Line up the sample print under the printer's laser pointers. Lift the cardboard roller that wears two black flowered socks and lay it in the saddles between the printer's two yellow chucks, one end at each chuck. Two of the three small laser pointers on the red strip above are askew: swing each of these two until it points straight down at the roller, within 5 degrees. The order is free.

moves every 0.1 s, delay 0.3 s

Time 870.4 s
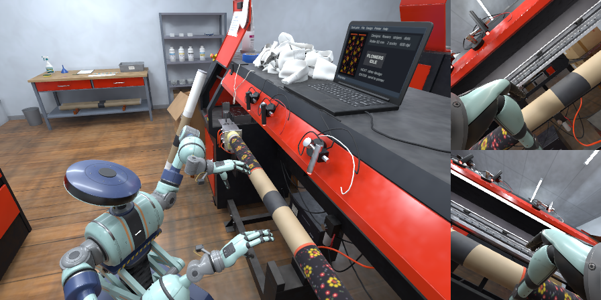C528 R527668392583544535544410508096t515489624i521603625m503605626r487604622e413704335 L512659474556581518421558482096t515511624i521395625m504395625r487395622e447638544

hold
hold
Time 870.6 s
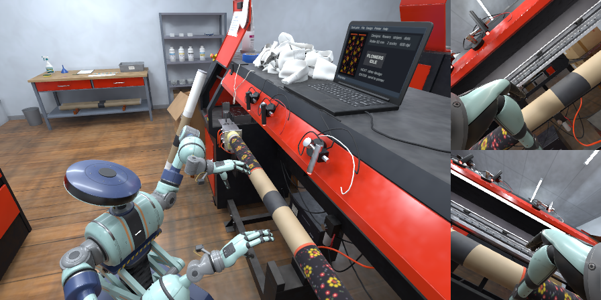C528 R527668392583544535544410508096t515489624i521603625m503605626r487604622e413704335 L512659474556581518421558482096t515511624i521396625m504395625r487395622e447638544

hold
hold
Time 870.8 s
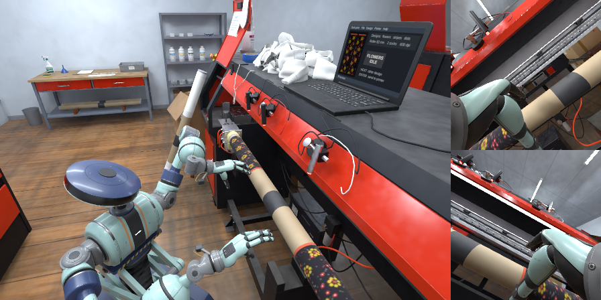C528 R527668392583544535544410508096t515489624i521603625m503605626r487604622e413704335 L512659474556581518421558482096t515511624i521396625m504395625r487395622e447638544

hold
hold
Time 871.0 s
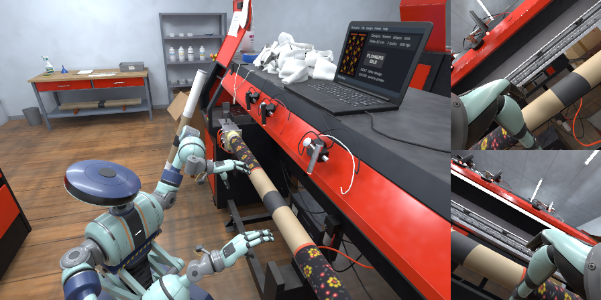C528 R527668392583544535544410508096t515489624i521603625m503605626r487604622e413704335 L512659474556581518421558482096t515511624i521396625m504395625r487395622e447638544

done
